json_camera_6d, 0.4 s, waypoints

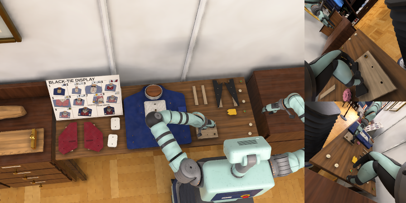R 692 70 1918, -3 41 91, -99 -10 1, 17, tips 13 19 104, 13 60 105, 5 36 62. L 342 164 1958, -4 40 91, -97 22 -13, 11, tips 15 -23 90, 14 -56 92, 5 -36 62. Base. Camera 2761, 3 -40 -91
{"right": {"position": [0.692, 0.070, 1.918], "rotation": [-0.100, 0.907, -0.408, -0.994, -0.105, 0.012], "gripper": 0.017, "thumb": [0.013, 0.019, 0.104], "index": [0.013, 0.060, 0.105], "middle": [0.005, 0.036, 0.062]}, "left": {"position": [0.342, 0.164, 1.958], "rotation": [0.251, 0.889, -0.383, -0.967, 0.216, -0.133], "gripper": 0.011, "thumb": [0.015, -0.023, 0.090], "index": [0.014, -0.056, 0.092], "middle": [0.005, -0.036, 0.062]}, "base": [0.000, 0.000, 0.000]}

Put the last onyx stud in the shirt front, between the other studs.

{"right": {"position": [0.691, 0.070, 1.918], "rotation": [-0.100, 0.907, -0.408, -0.994, -0.105, 0.012], "gripper": 0.017, "thumb": [0.013, 0.019, 0.104], "index": [0.013, 0.061, 0.105], "middle": [0.005, 0.036, 0.062]}, "left": {"position": [0.394, 0.195, 1.968], "rotation": [0.105, 0.910, -0.402, -0.994, 0.083, -0.072], "gripper": 0.011, "thumb": [0.015, -0.022, 0.091], "index": [0.014, -0.056, 0.092], "middle": [0.005, -0.036, 0.061]}, "base": [0.000, 0.000, 0.000]}
